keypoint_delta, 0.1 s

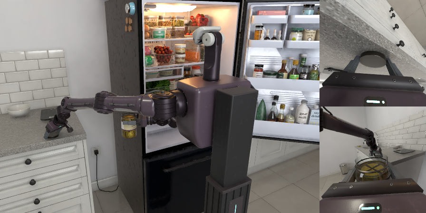R -196 538 1274, -100 0 -4, -4 0 100, 83. L -649 646 1310, -54 78 30, -48 0 -88, 78. Camera 1572, 0 34 94, 100 0 0

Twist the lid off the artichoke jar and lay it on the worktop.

R499499500499499510500499491 L500504500491501480512502517
